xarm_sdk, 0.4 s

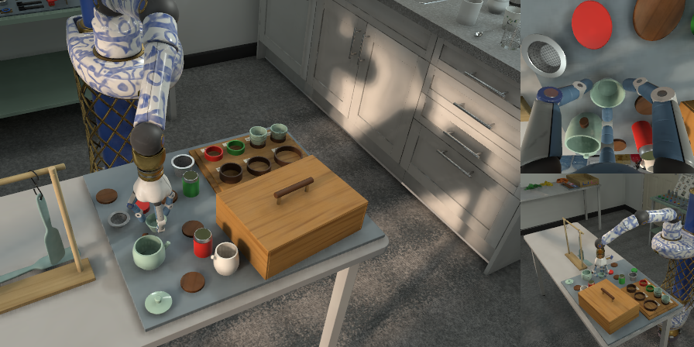R 635 -66 47, 0 0 -100, 50 87 0, 51, tips 0 -33 147, 29 17 147, -29 17 147. Base. Camera 1551 -265 979, -68 36 -64, 43 90 6
arm.set_servo_cartesian([635.5, -66.2, 46.9, 180.0, 0.0, 149.9])
arm.set_gripper_position(303)
arm.move_thumb(0.0, -32.9, 147.1)
arm.move_index(29.4, 17.2, 147.0)
arm.move_middle(-28.6, 16.6, 146.7)
base.move(0.0, 0.0, 0.0)

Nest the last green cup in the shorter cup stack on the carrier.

arm.set_servo_cartesian([635.2, -61.0, 60.5, 180.0, 0.0, 149.9])
arm.set_gripper_position(201)
arm.move_thumb(0.0, -23.9, 144.2)
arm.move_index(18.8, 11.0, 143.9)
arm.move_middle(-20.6, 12.6, 143.7)
